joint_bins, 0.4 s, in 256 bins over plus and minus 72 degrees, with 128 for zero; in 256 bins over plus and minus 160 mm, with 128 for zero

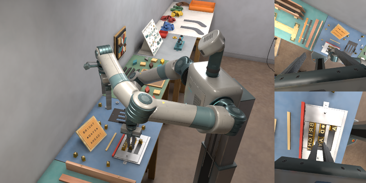R joints 41 47 -79 122 -132 84 17, 403 -221 41, 0 0 -100, -84 55 0, 19. L joints 107 1 -80 78 105 -103 81, 569 -103 544, 0 0 -100, 0 -100 0, 128. Torso joints 935. Base. Camera 729 989 1359, -23 -79 -57, -96 26 3

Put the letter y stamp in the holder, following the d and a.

127 131 128 130 127 127 128 1 128 128 128 128 128 128 128 255 128 128 128 128
